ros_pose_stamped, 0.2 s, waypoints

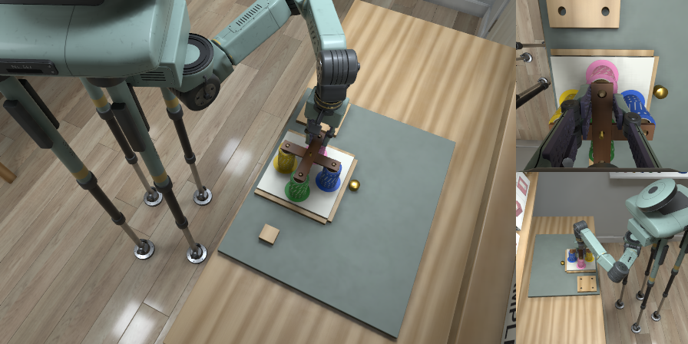R 554 -132 996, -1 0 -100, 91 -41 -1, 28. Base. Camera 419 -686 1819, -2 48 -88, 100 3 0
pose: {position: {x: 0.5543, y: -0.1317, z: 0.9957}, orientation: {x: -0.840, y: -0.543, z: 0.002, w: 0.003}}
gripper: {position: 0.0275}
base: {forward: 0.0000, left: 0.0000, turn_left: 0.000}

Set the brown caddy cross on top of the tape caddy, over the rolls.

pose: {position: {x: 0.5542, y: -0.1316, z: 0.9926}, orientation: {x: -0.840, y: -0.543, z: 0.004, w: -0.001}}
gripper: {position: 0.0204}
base: {forward: 0.0002, left: 0.0000, turn_left: 0.000}
